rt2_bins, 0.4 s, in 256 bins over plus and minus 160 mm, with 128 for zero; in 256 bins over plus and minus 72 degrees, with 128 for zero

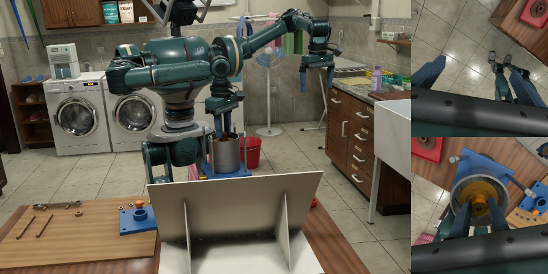R 475 -26 1092, -1 0 -100, 42 -91 -1, 31. L 395 406 1168, 0 0 -100, 0 -100 0, 110. Base. Camera 1474 -508 1463, -87 37 -33, 41 91 -6

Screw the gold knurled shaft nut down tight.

0 128 128 128 128 128 160 184 128 128 128 128 128 128 0 128 128 128
